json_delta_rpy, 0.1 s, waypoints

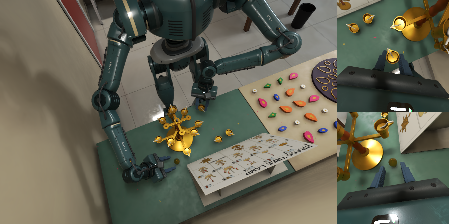R 517 -271 60, -7 70 -71, 99 10 0, 43. L 336 -30 115, 31 -22 -93, -58 -82 0, 32. Base. Camera 691 -263 913, -45 8 -89, 36 93 -9

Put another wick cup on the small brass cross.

{"right": {"position": {"x": -0.3, "y": -0.5, "z": 0.3}}, "left": {"position": {"x": 23.8, "y": -30.9, "z": 96.3}, "rotation": {"roll": 0.4, "pitch": 0.5, "yaw": 1.6}, "grip": 0.00}, "base": {"forward": 0.1, "left": -0.1, "turn_left": 0.0}}
